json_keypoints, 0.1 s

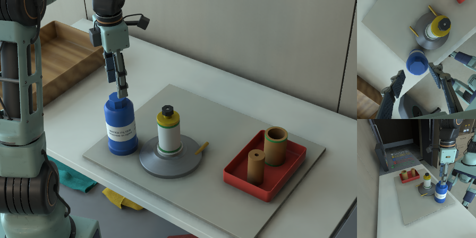R 480 -13 227, -1 1 -100, -76 -65 0, 66. Base. Camera -664 -538 1116, 74 23 -63, 27 -96 -4
{"arm": {"points": [481.2, -13.9, 346.6, 512.8, 14.6, 226.5, 447.3, -40.8, 226.7]}, "base": [0.0, 0.0, 0.000]}

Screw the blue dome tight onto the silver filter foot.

{"arm": {"points": [480.0, -13.2, 338.6, 511.7, 15.3, 218.5, 446.0, -39.9, 218.7]}, "base": [-0.1, 0.1, 0.000]}
